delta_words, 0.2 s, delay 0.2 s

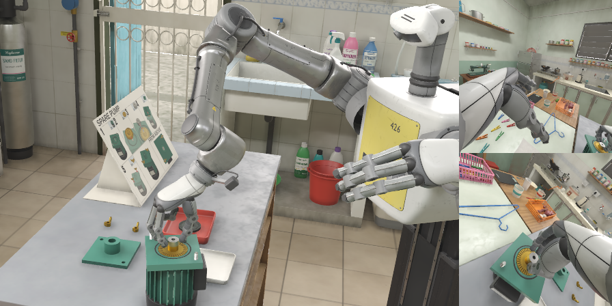R -83 643 1064, -1 100 1, -96 0 -29, 27, tips 15 29 134, 25 72 136, 7 72 136, -11 43 71. L 221 328 733, -67 62 40, 69 32 65, 104, tips 9 10 133, 25 -112 135, 7 -113 135, -11 -113 131. Base. Camera 818, 2 38 93, 100 -6 0

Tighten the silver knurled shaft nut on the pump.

R right 0 ccw 10 close 1t500500500i500500500m500501500r500500499 L right 0 tipaway 0
